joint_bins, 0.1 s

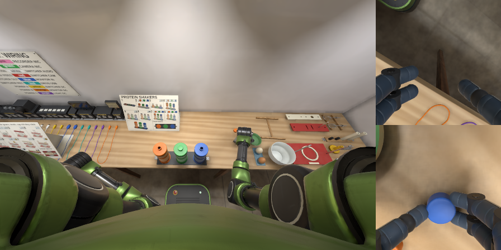R joints 19 0 87 -19 -51 -149, 492 -389 20, 0 0 -100, -74 67 0, 21, tips 0 -18 143, 12 20 147, -12 19 146. L joints 59 -14 126 -34 -89 -126, 190 519 169, 0 0 -100, -48 88 0, 43, tips 0 31 145, 12 -30 147, -12 -30 146. Torso joints 784. Base. Camera 99 0 924, 51 0 -86, 0 -100 0

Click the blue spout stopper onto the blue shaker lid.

124 123 142 129 118 127 13 128 128 128 128 128 128 128 128 128 128 128 128 128 128 128 87 128 128 128 128 128 128 128 128 128 128 128 128 128
